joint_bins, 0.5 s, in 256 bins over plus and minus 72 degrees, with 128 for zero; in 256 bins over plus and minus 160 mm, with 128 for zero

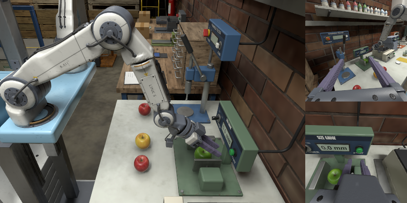R joints 2 52 109 -1 -32 4, 883 -202 1059, 79 -1 -62, -5 -100 -4, 26. L joints 92 28 145 54 91 5, 471 309 1267, 83 -55 -7, -56 -83 -1, 80. Torso joints 895. Camera 653 -716 1597, 0 84 -55, 100 0 1

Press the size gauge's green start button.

128 128 127 129 129 126 83 128 128 128 128 128 128 255 128
